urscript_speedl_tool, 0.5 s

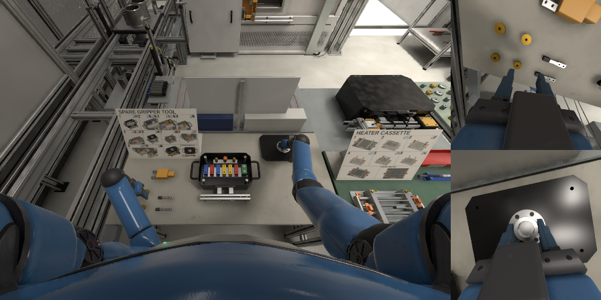R 356 862 570, 0 87 49, 100 0 0, 48. L -400 794 236, 0 100 0, 98 0 18, 48. Base. Head 0 58. Camera 906, 0 85 53, 100 0 0

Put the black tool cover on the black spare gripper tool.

speedl(in_tool([0.026, -0.130, -0.172, 0.00, 0.00, 0.00]), a=5) # right
rq_move(161) # right
speedl(in_tool([0.000, 0.000, 0.000, 0.00, 0.00, 0.00]), a=5) # left
rq_move(125) # left
set_base([0.000, 0.000, 0.000])
set_head([0.00, 0.00])
